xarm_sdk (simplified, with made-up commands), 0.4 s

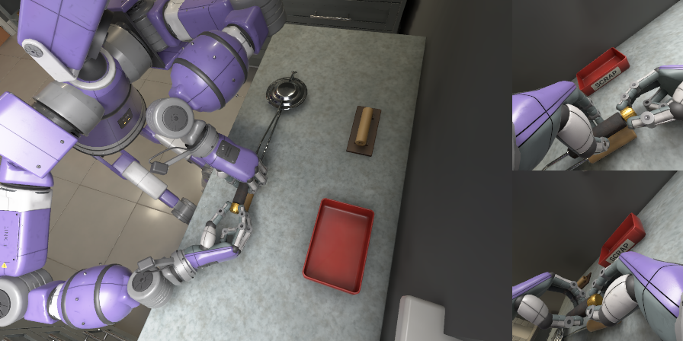R 497 -81 66, -22 97 -1, 96 22 -14, 13, tips 16 31 124, 24 60 125, 6 60 125, -10 42 56. L 487 -24 71, 0 0 -100, -98 -21 0, 19, tips 15 -28 124, 21 -62 125, 4 -62 125, -13 -61 121. Base. Camera 714 -173 633, -35 30 -89, 84 52 -16
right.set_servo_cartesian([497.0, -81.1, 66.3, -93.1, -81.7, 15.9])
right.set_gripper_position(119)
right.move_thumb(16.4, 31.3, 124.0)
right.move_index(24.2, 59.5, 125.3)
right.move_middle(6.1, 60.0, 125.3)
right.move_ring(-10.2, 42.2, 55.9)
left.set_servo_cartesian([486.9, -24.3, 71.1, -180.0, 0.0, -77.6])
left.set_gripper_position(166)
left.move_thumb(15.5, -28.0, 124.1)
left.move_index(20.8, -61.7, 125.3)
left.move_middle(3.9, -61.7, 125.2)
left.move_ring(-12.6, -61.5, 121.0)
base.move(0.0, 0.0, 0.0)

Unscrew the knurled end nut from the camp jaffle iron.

right.set_servo_cartesian([497.4, -82.0, 65.4, -92.1, -81.6, 15.0])
right.set_gripper_position(0)
right.move_thumb(15.2, 41.3, 121.0)
right.move_index(23.2, 54.5, 123.3)
right.move_middle(6.1, 55.1, 123.3)
right.move_ring(-10.2, 43.2, 55.9)
left.set_servo_cartesian([487.2, -23.7, 71.2, -180.0, 0.1, -77.3])
left.set_gripper_position(34)
left.move_thumb(14.5, -42.0, 120.1)
left.move_index(21.0, -55.7, 123.1)
left.move_middle(4.1, -57.4, 123.6)
left.move_ring(-13.1, -59.7, 120.5)
base.move(0.1, 0.1, 0.0)
